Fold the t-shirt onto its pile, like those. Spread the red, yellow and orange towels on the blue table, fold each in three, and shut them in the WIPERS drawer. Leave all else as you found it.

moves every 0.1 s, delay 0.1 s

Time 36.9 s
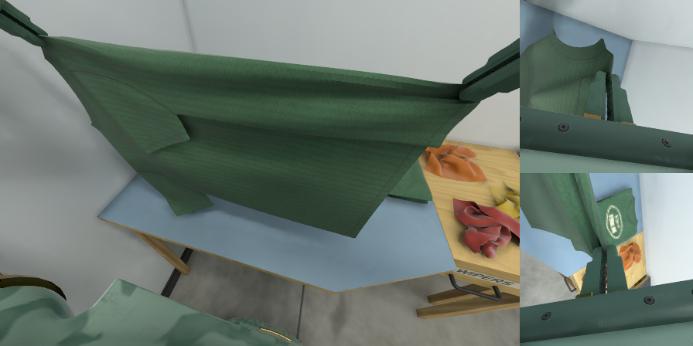C549 R560527304518578560521437575004e617503250 L406527348492575565521437575005e371534277 E517549

R505516518498500500500 L504516517
R505516517498500500500 L504517517499500501500
R504517517498500500500 L504517517498500501500
R505517517498500501500 L505516517498500501500
R505517517498500501500 L504517517498500501500e504501509
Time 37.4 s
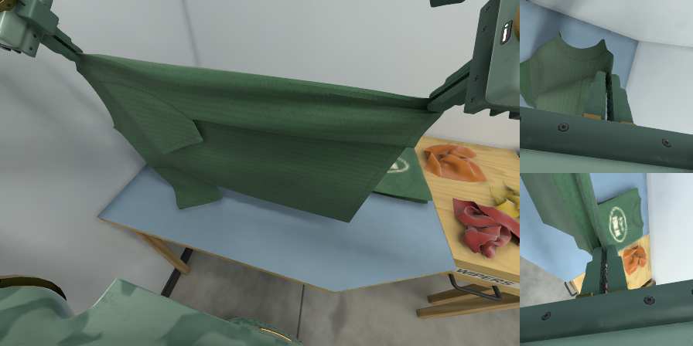C549 R562536314517581557522441578004e617509254 L408536358491578562522441577005e373536282 E517549

R505517516 L504517516498500501500e504501509
R504517516498500500500 L504516516498500501500e504501510
R504517517 L505517516498500500500
R505516517498500501500 L504517517498500500500
R505517517498500501500 L504517517498500501500
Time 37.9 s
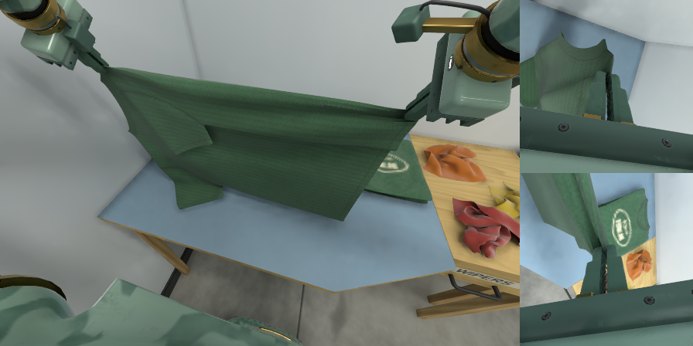C549 R565546323516583553523444580004e617516259 L410546368490581559523445580005e376537288 E517549

R505516517498500501500 L504516517498500501500
R505516517498500500500 L504517517498500501500
R504516517498500500500 L504517517498500501500
R504516517498500500500 L504516517498499501500
R505516517498499501500 L505517517498500501500
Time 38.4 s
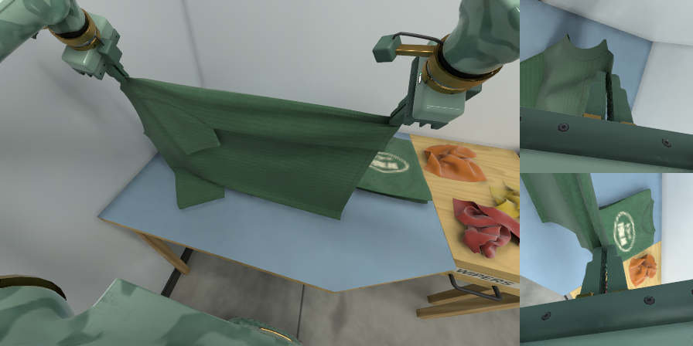C549 R567555333515586549524448582004e616521263 L413555378489583555524449582005e380540294 E517549

R505516517498499501500 L505517517499500501500
R505517516498500501500 L504516516499500501500
R505516517498500500500 L504516516498500501500
R505516517498500500500 L504517517498500501500
R505516517 L505517517498500501500
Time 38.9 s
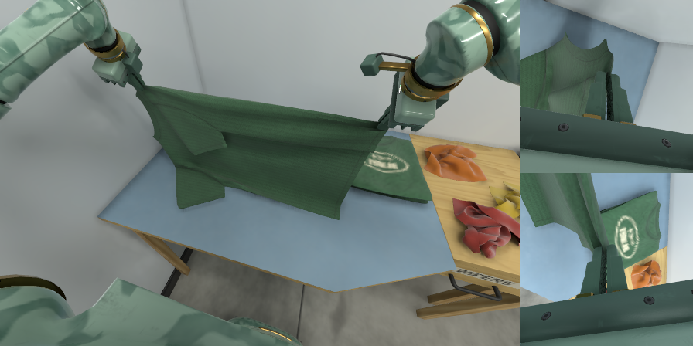C549 R570565343513588545524453585004e613527267 L415565387488585551525452584005e386543301 E517549

R504516517499500501500 L505517517498500501500
R505516516498500501500 L504516516498500501500
R504515515498500500500 L503515515
R504512514499500500500 L503513513499500501500
R503509511499500500500 L502510510
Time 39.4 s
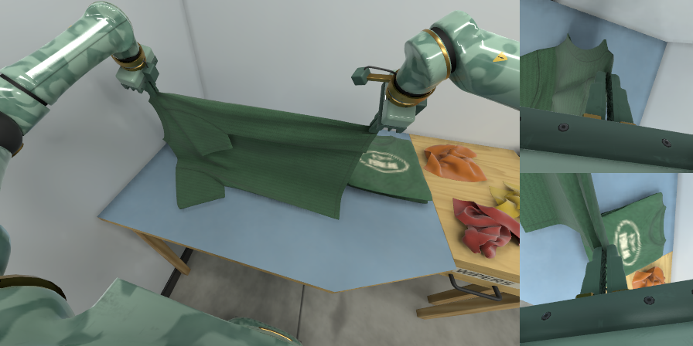C549 R572574352512590542524456587004e609532272 L418574397487587548525456586005e394546308 E517549

R503506507 L502506507
R501503503 L501503503500500500500
hold
hold
hold
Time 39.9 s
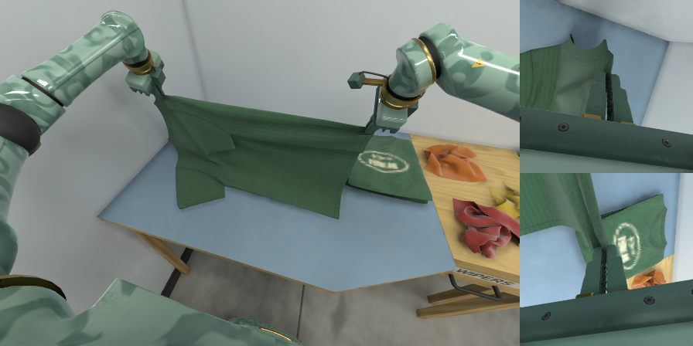C549 R573578356512590541524457587004e607534274 L419578400487587547525457587005e397547311 E517549

hold
hold
hold
hold
hold
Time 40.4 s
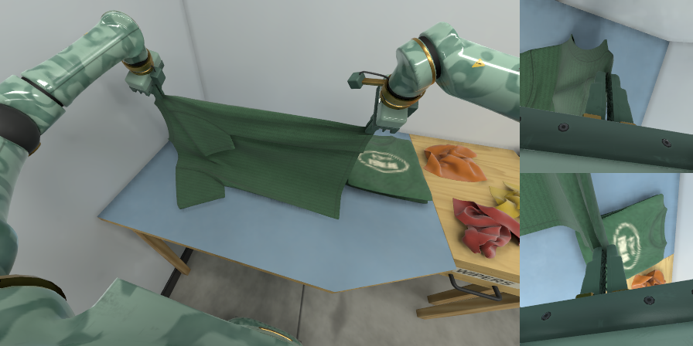C549 R573577356512590541525457587004e607534273 L418577400487587547525457587005e397547311 E517549

hold
hold
hold
hold
hold
R499502496 L499502497
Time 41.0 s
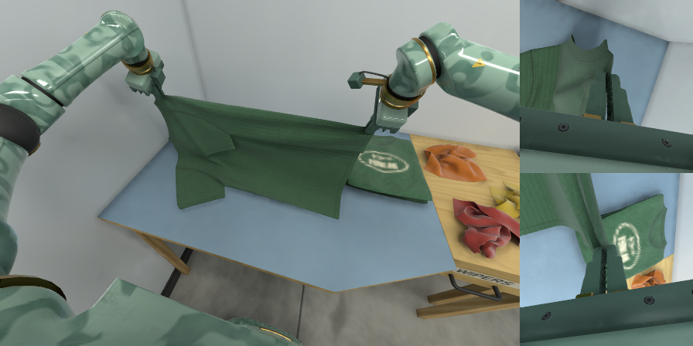C549 R573577356512590541525457587004e607534273 L418577400487587547525457587005e397547311 E517549

R498505493499500500500 L498505494
R497509489 L497508491
R496511486 L496510488
R496513484499500501500 L495513485e486500489
R495515483 L495515484500499500500
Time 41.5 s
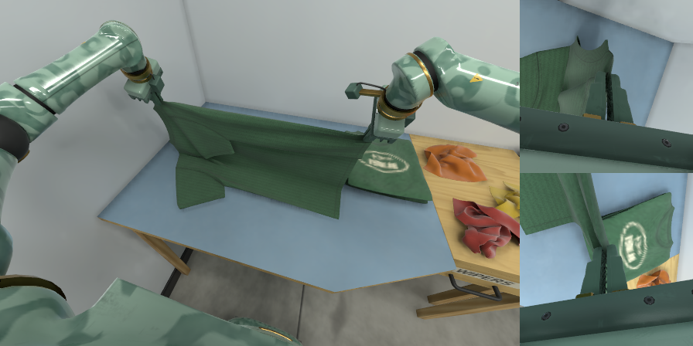C549 R571582351512591541524458587004e609535272 L417582396487587547525457587005e394549308 E517549

R495516482 L495516484
R495515482e506511495 L495516484500500500500
R494516482 L495515484
R495516482499501500500 L495515484500500500500
R495516482498500501500 L495516484
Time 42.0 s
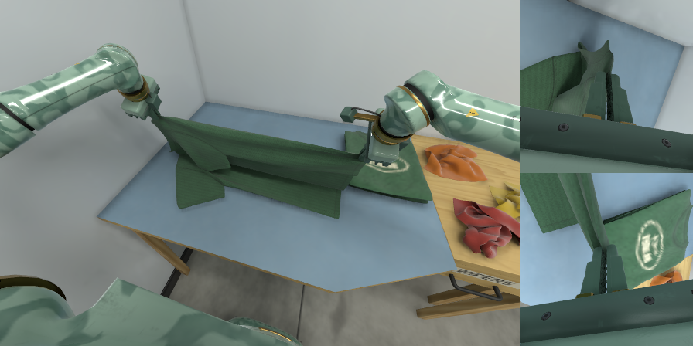C549 R568590342512591540525458587004e613541269 L415590388487587548525456586005e386549301 E517549

R495515482 L495516484501500500500
R495516483 L495516484
R495516483 L495516484
R495516482499500500500 L494516484
R495516482 L495515485
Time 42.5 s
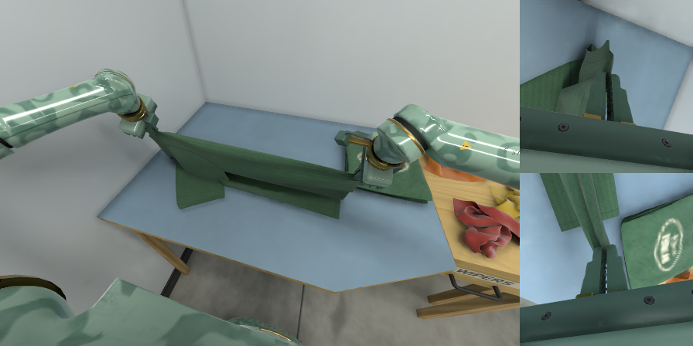C549 R566599332511592539525460588004e616545266 L412599379487586549525455586005e380549293 E517549

R495516483499501500500 L495516484
R495516483 L495516484501500500500
R495516483499500500500 L495516485
R496516482498500501500 L495516485
R496517483 L496516484
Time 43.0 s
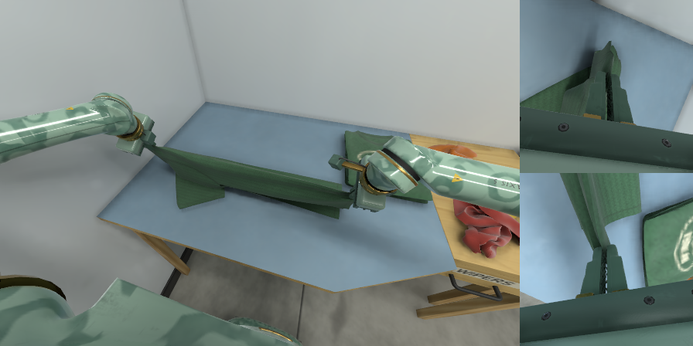C549 R563608323511592537526461588004e617550264 L410608371487586549525455586005e376548287 E517549

R495517483 L496516485501500500500
R495517483499500500500 L495517485
R496516483 L495517485501500500500
R495517483499500500500 L495517485
R495517484499500500500e500503499 L496517485501500499500
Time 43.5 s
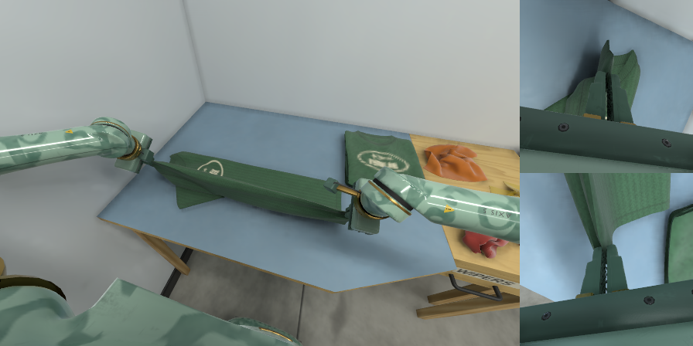C549 R560618315510593536526463589004e618555261 L407618363487585551524453585005e373547282 E517549

R496517484e500502500 L496517484
R496516484499500500500 L495517484501500500500
R495517482498500501500 L496516485
R495517483e499505499 L495516485
R496517483499500500500e498501502 L495516484501500500500
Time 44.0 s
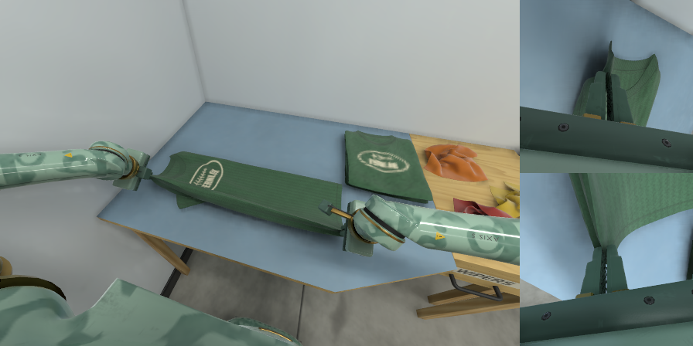C549 R558627306510594534527465590004e618558260 L405627355488584552524452584005e371546278 E517549

R495516483499500500500e496495506 L495516483
R495516482e495490509 L496516483
R496515483498500500500e493488512 L495515484
R496513483497500501500e494492510 L495514484501500500500
R496511485497500501500e496496506 L496511485
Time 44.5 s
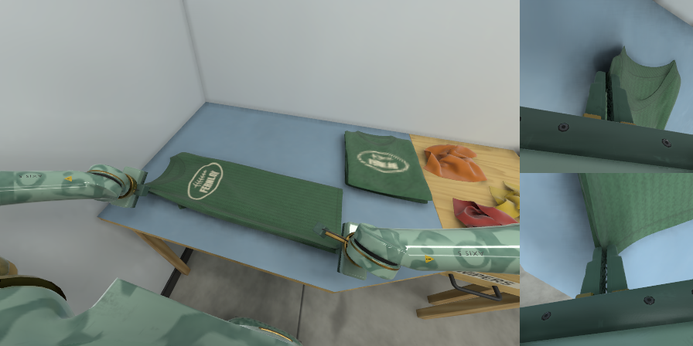C549 R555636297509594532527467590004e615556264 L403636346488584553524451584005e370545276 E517549

R497509488e496499504 L497508488500500500500
R499507491498500500500e497500503 L497506491
R499503495e499500502
hold
hold
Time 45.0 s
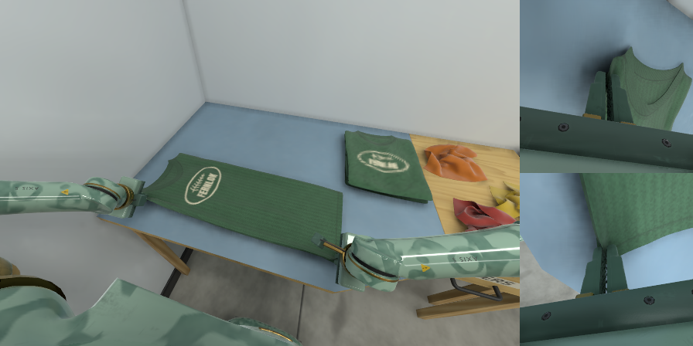C549 R554640292509595529527469591004e613555266 L401639342488584553524450583005e370545275 E517549

hold
L500500499
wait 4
R500500499 L499499499
R500500498499500501500 L499500498
R499500496498500501500 L499500497499500500500
R499500495497500500500 L498500496
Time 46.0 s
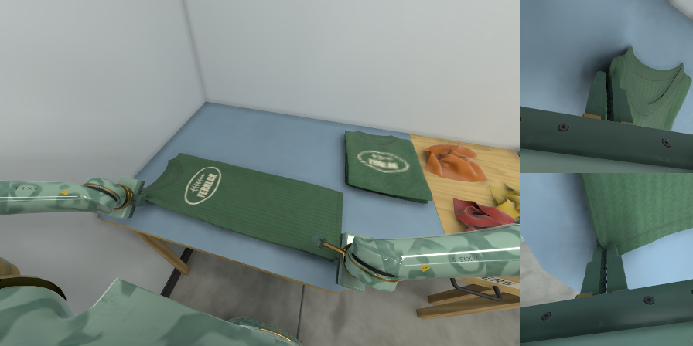C549 R554640292508595529527470591004e614555266 L401639341488584553524450583005e370545275 E517549

R499500495497500500500 L498499495
R499500495497500501500 L498500494499500501500
R499500495497500501500 L498500494
R499500495497500501500 L498500494499500500500
R499500495497500501500 L498500494499500500500
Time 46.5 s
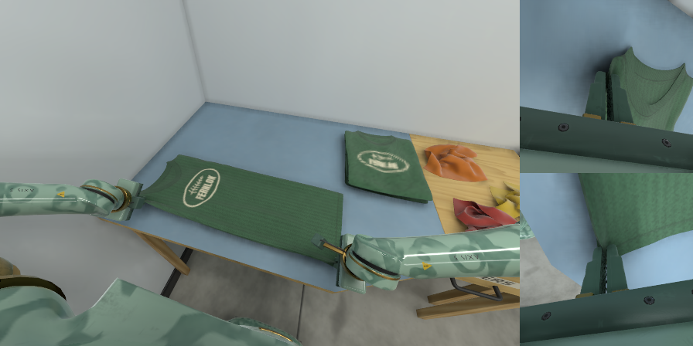C549 R553640290507597524527475593004e614555266 L401639339488584552524452584005e369544274 E517549

R499501495497500501500 L498500495
L498499496499500500500
R500500498498499500500
R500500498 L499500499
hold
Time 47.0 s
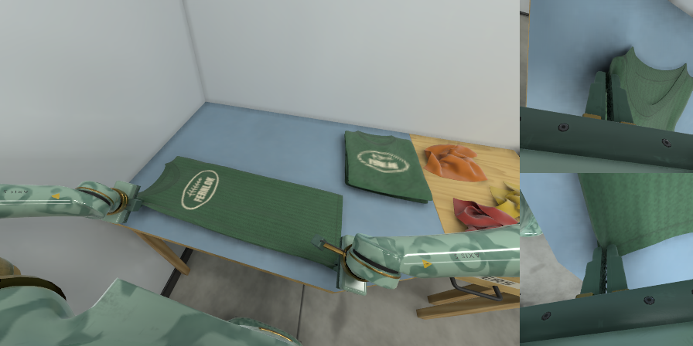C549 R553640288505598520527479594004e614555266 L400639337488585551524453585005e369542273 E517549

hold
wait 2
R500500499500501500522 L500499500500500501521
hold
R500499500500500500500
hold
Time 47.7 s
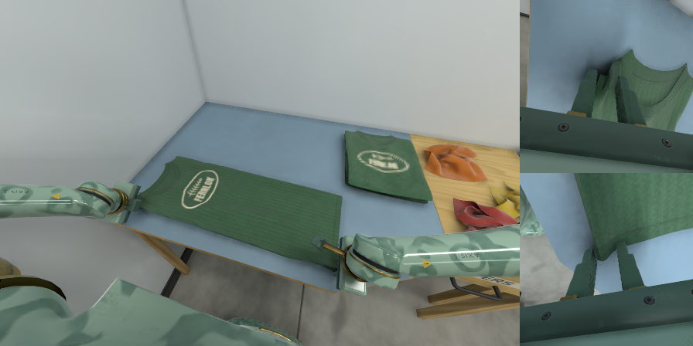C549 R553640288506598520527479594026e614555266 L400639337487585551524453585026e369542273 E517549

hold
hold
hold
L500500499
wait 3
R500495498 L500495496
R500489496 L500489492
R499482495 L500483489
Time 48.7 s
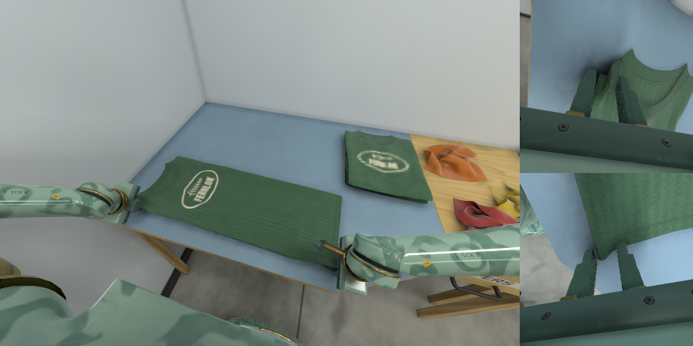C549 R553639287506598520527479594026e614554266 L400639336487585551525453585026e369542272 E517549

R499478496499500500500 L501479488499500499500
R500474498497498500500 L503475490494499498500
R501471500494496501500 L505472493490498498500
R501471503493495501500 L508472496488498497500
R502475504494496501500 L509474497488498497500e500495496
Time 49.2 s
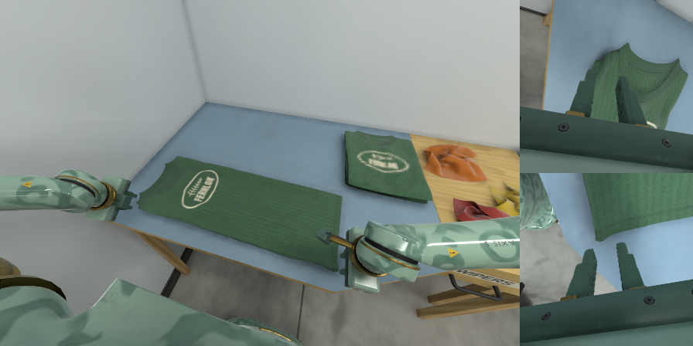C549 R553627286504599516524484596026e617546265 L401627330488589544522459589026e368533267 E517549

R502481504495497501500 L508479497490498498500
R501486504496498501500 L506485498493499498500
R501492502498499500500 L503492499496499499500
L501497500
hold
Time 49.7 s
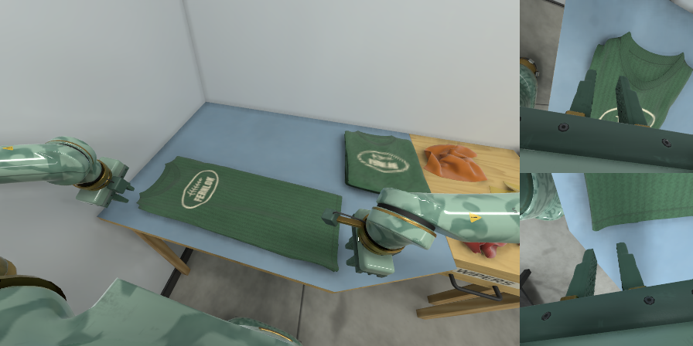C549 R553617288502600508519492598026e618539264 L404617329491595529518473594026e367531266 E517549

hold
hold
R500500504500498500530 L508500499499499499530
R501500509500496500500 L518500498499496499500
R503499515499494500500 L528499497499494499500
R504499520499492500500 L536499497498492498500
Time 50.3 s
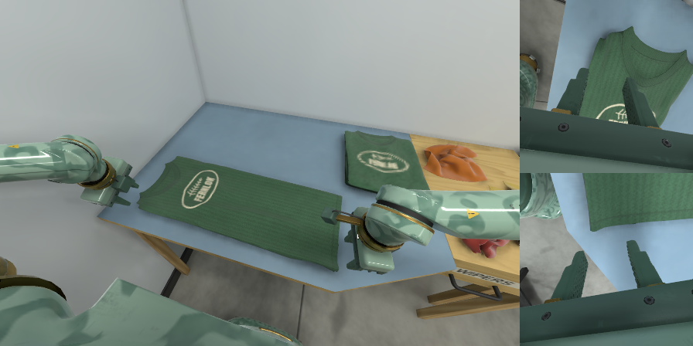C549 R553617290502600508516492598056e617539264 L408617329491596528516474595056e368533268 E517549

R503499523499491500500 L543500496497491497500
R503499525499490500500 L548500496497490497500
R504499526500489500500 L549499495497490497500
R504499526500489500500 L550499495497490497500
R504499525499490500500 L550499495497489498500
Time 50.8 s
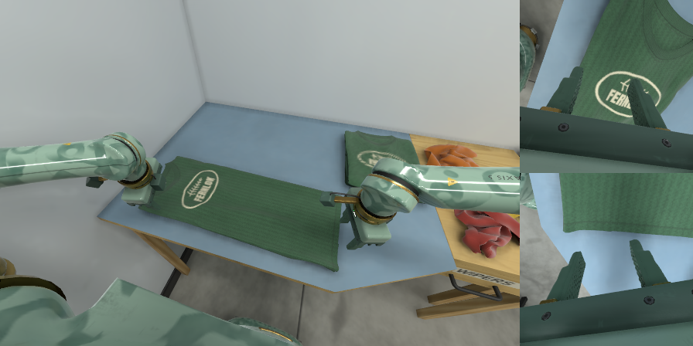C549 R555617302501600507498493600056e615537267 L431617327491597522498478598056e374549282 E517549

R504499525499490500500 L549500495497489498500e533529537
R504499526499490500500 L549500495497490497500
R505499526499489499500 L549499495497490497500
R504499525500489499500 L549499494497489497500
R504499525500490500500 L549499495498489497500
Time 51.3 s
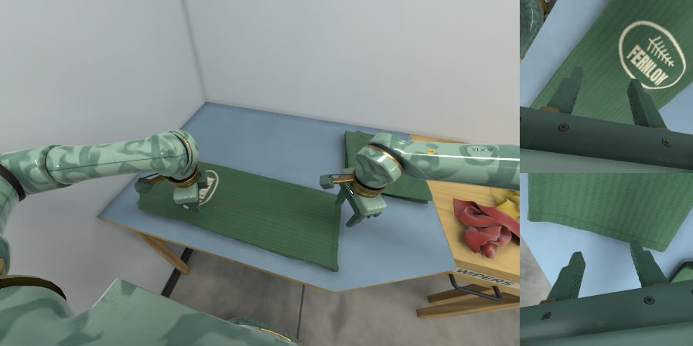C549 R557617317500600504479496598056e610536272 L457617325492598515479483596056e392564301 E517549

R504499526499490500500 L549499495498490497500
R504499526499489500500 L549498494497490497500
R504499525500489500500 L549498494497490497500
R504499525500490500500 L549499495497490497500
R504498525499490500500 L548499495497490497500e544505512
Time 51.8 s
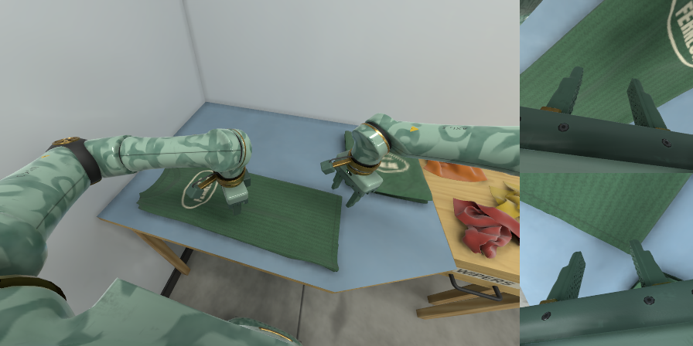C549 R559617331500600503459497591056e603536277 L484616322494599509459489591056e416568316 E517549

R503498526499489499500 L548499495497490497500e544505508
R503499526500489499500 L548499494497490497500e544503506
R504499525500490500500 L548498494498490496500e542501503
R504499523500491500500 L545499495498490496500e538501501
R503498521500491500500 L540499496498491497500e534501499
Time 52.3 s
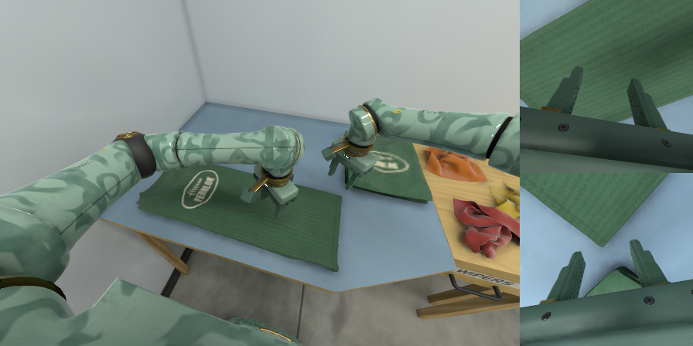C549 R561616345499600501442499582056e593539283 L510616320497600503443496582056e440569320 E517549

R502499516500493499500 L530499497498494498500e526502498
R501499512500495499500 L521499498499496498500
R501499506 L511499499500497498500
hold
hold
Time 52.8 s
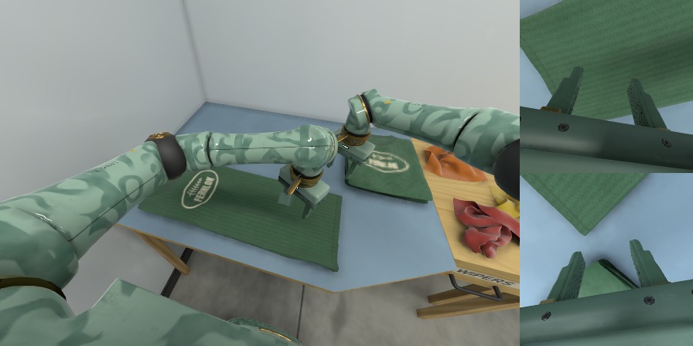C549 R562616352500600500434500575056e585541286 L525616318500600500434500575056e454569320 E517549

hold
hold
L500500499 B500500501
B500500508
B500499520
B500497534
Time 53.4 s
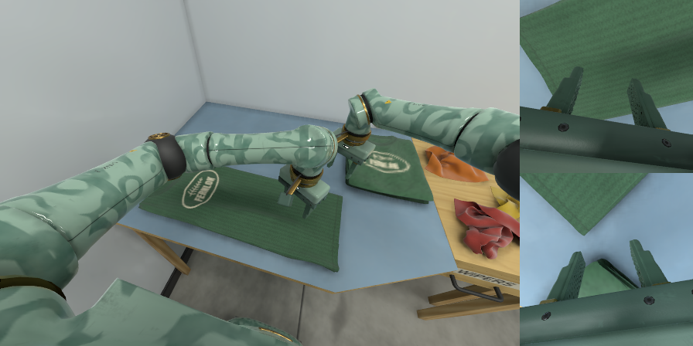C549 R562616352500600500434500575056e584541286 L525616319500600500434500575056e453569320 E517549

B500496547
B500496558
B500496566
B500495572
B500495574
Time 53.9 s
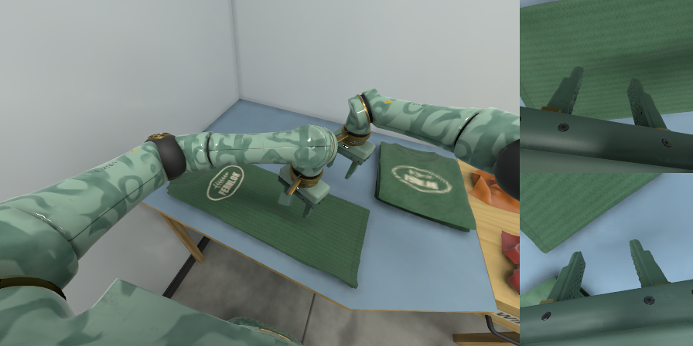C549 R562616352500600500434500575056e585541286 L525616319500600500434500575056e453569320 E517549

B500495572
B500495568
B500495561
B500496551
B500498539
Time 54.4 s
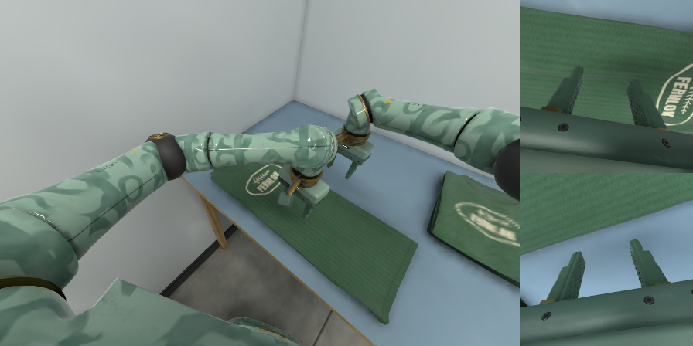C549 R562616352500600500434500575056e585541286 L525616318500600500434500575056e453569319 E517549

B500499525
B500499511
hold
hold
hold
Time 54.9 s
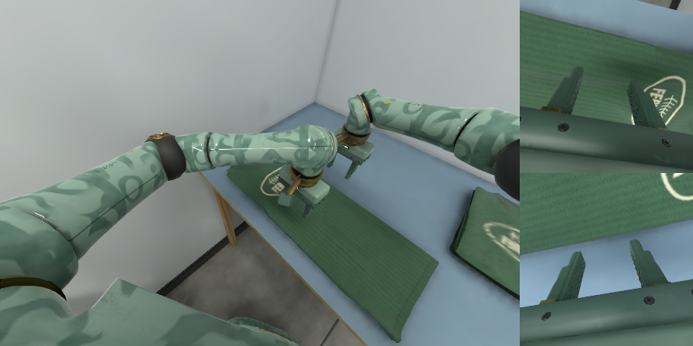C549 R562616352500600500434500575056e585541286 L525616318500600500434500575056e453569320 E517549

hold
hold
hold
R500505499 L500505499
R499511499 L499512500
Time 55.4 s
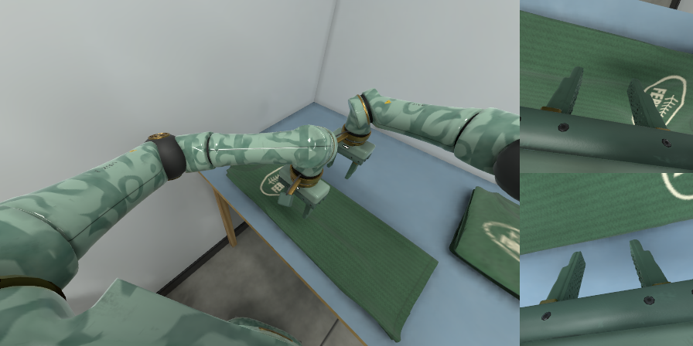C549 R562616352500600500434500575056e585541286 L525616319500600500434500575056e453569320 E517549

R498518498 L499519500
R498523498 L499524500
R498529498 L500528499
R498530498 L500530499
R497529498 L499529499
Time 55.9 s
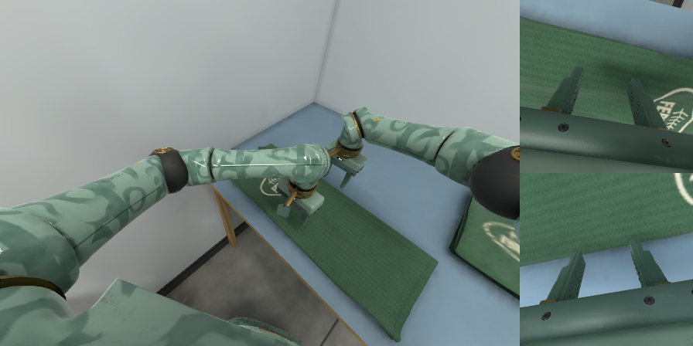C549 R562629352500600500434500575056e583548286 L525628319500600500434500575056e453576316 E517549

R497526498 L499526500e499518489
R498520498 L499521500
R499514499 L500515499
R499507499 L499507499
hold
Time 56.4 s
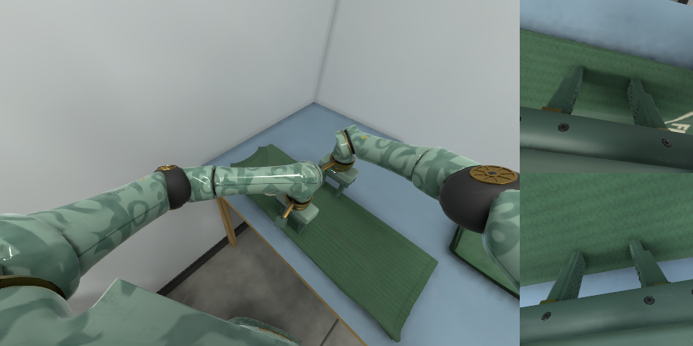C549 R561640351500600500434500575056e578557286 L524640319500600500434500575056e453584312 E517549

hold
hold
hold
R500500500 L500501500
R500502500 L500503500
R500503500 L500503499
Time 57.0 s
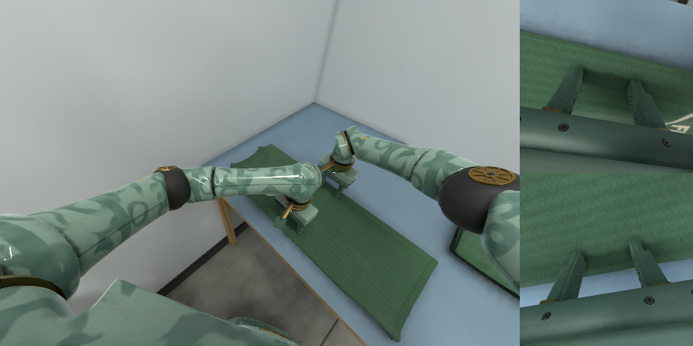C549 R561640351500600500434500575056e578557286 L524641319500600500434500575056e453584312 E517549

R500503500500499500500 L500503499
R499503499 L500503499
R499503499 L500503500
R500503499 L500503500
R500503500 L500503499
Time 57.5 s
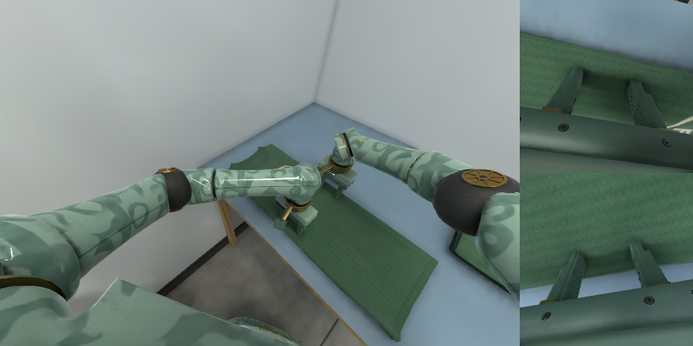C549 R561642351500600500433500575056e577559286 L524642319500600500434500575056e453585311 E517549

hold
hold
hold
R500503499500500500490 L500503500499500500490
R500503499500500500490 L500503500499500500490
R500502499500500500490 L500503500500500500490
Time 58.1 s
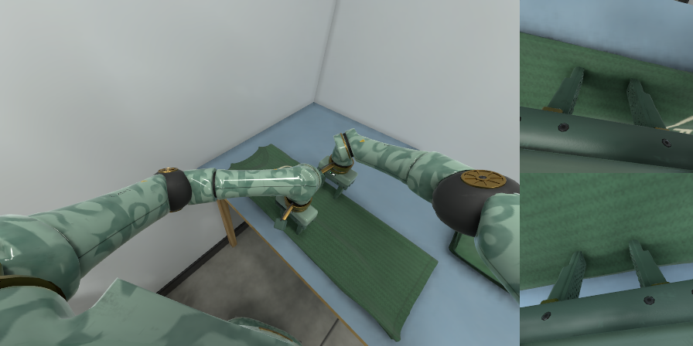C549 R561642351500600501433499575046e577559286 L525642319500600500434500575046e453585311 E517549

R500502499499500500490 L499503499500500500490
R500503500499500500490 L499503499500500500490
R500503499500500499490 L499503500500500500490
R501503499500500499490 L499503500499500500490
R501503499500500500490 L500503500499500501490
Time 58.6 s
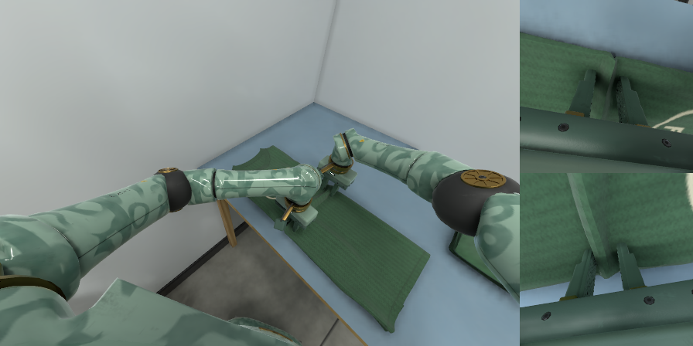C549 R561642351500600501433500574026e577559286 L525642319501600501434500575026e453585311 E517549

R500503499499500500490 L500503500500500501490
R501503499499500500491 L499503500500500500491
R501503499500500500492 L499503500500500500492
R500503499500500500495 L499503500500499500495
R501503499499500500495 L499503500500499500495
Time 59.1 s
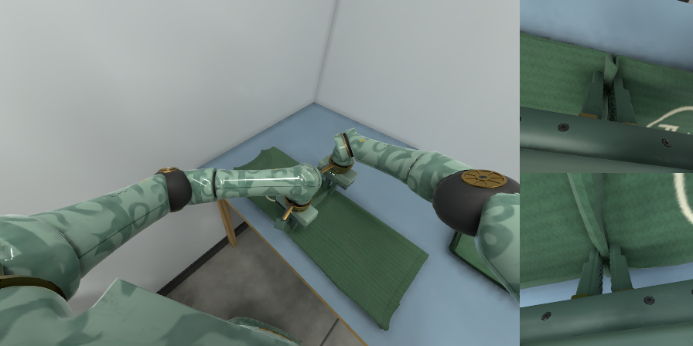C549 R561642351500600501433499574008e577559286 L525642319500600500434500575008e453585311 E517549

hold
R500503499
hold
hold
L499504500
hold
L499503500
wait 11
R500498499 L499498500
R500491499500500499500 L499492500
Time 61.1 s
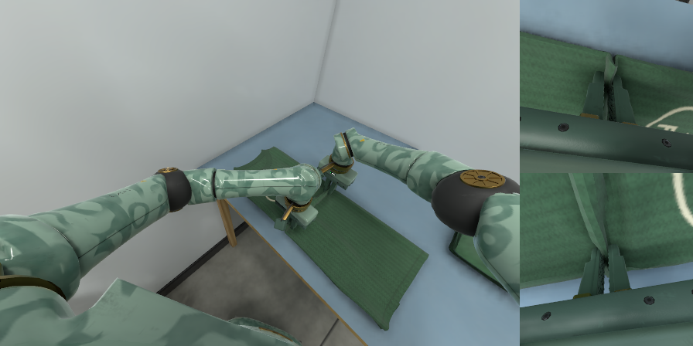C549 R561642351499600500433500574008e577559286 L525642319501600500433500574008e453585311 E517549

R501483500 L499483500500500501500
R501476500 L500475499
R500471499500501500500 L500471499
R500469499 L500469500499501500500
R500467500 L500467500
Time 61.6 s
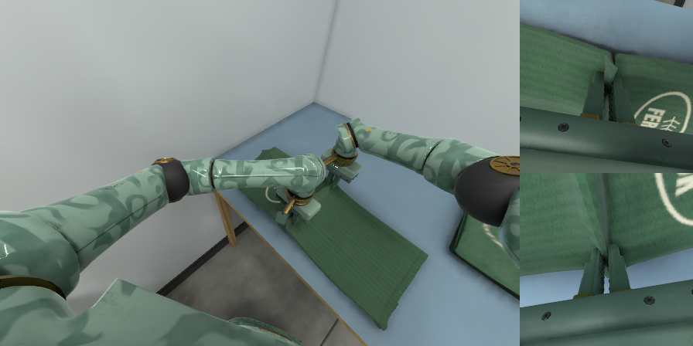C549 R561632351500600500433500575007e581551286 L524632319500600501433499574008e453579315 E517549

R500467500 L500467500
R500467499 L500468499500500501500
R500468499 L500468499
R500468500 L500467500
R500468500 L500467500e502478507
